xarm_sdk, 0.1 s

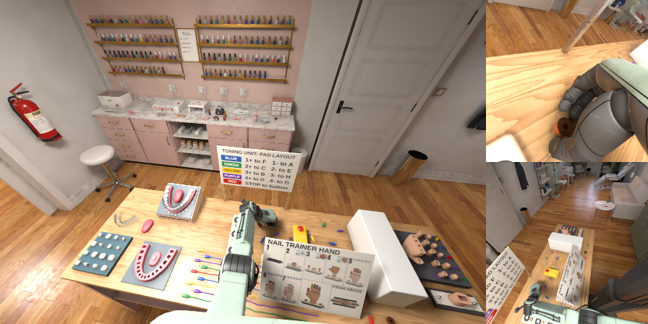R -57 -649 870, 0 0 -100, -91 -42 0, 42, tips 20 26 149, 31 87 150, 9 87 150, -14 48 80. Base. Head -86 40. Camera 36 -85 1817, 5 -76 -64, -100 -7 0
arm.set_servo_cartesian([-57.1, -648.8, 869.8, -180.0, 0.0, -65.3])
arm.set_gripper_position(306)
arm.move_thumb(19.6, 26.0, 148.7)
arm.move_index(30.8, 86.6, 149.9)
arm.move_middle(8.6, 86.6, 149.9)
arm.move_ring(-13.6, 48.0, 79.6)
base.move(0.0, 0.0, 0.0)
head.move(-86.0, 40.1)

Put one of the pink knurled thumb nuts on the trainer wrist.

arm.set_servo_cartesian([-56.4, -648.3, 870.2, -180.0, 0.0, -65.3])
arm.set_gripper_position(268)
arm.move_thumb(19.6, 29.4, 148.7)
arm.move_index(30.8, 83.1, 149.9)
arm.move_middle(8.6, 83.1, 149.9)
arm.move_ring(-13.7, 48.0, 79.7)
head.move(-85.9, 40.2)
